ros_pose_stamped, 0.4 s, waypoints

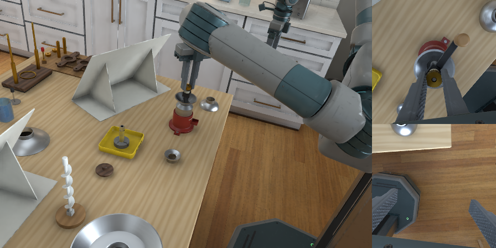R 419 -370 258, 0 0 -100, 0 -100 0, 128. L 624 -25 190, 0 0 -100, -56 -83 0, 25. Base. Camera 217 971 791, 29 -75 -59, -88 -45 14
right_pose: {position: {x: 0.4190, y: -0.3696, z: 0.2580}, orientation: {x: -1.000, y: 0.000, z: 0.001, w: 0.001}}
right_gripper: {position: 0.1280}
left_pose: {position: {x: 0.6239, y: -0.0247, z: 0.1903}, orientation: {x: -0.955, y: 0.296, z: -0.002, w: 0.001}}
left_gripper: {position: 0.0252}
base: {forward: 0.0000, left: 0.0000, turn_left: 0.000}

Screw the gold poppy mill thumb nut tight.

right_pose: {position: {x: 0.4191, y: -0.3693, z: 0.2581}, orientation: {x: -1.000, y: 0.000, z: 0.000, w: 0.000}}
left_pose: {position: {x: 0.6242, y: -0.0235, z: 0.1902}, orientation: {x: -0.683, y: 0.731, z: -0.001, w: 0.000}}
left_gripper: {position: 0.0000}
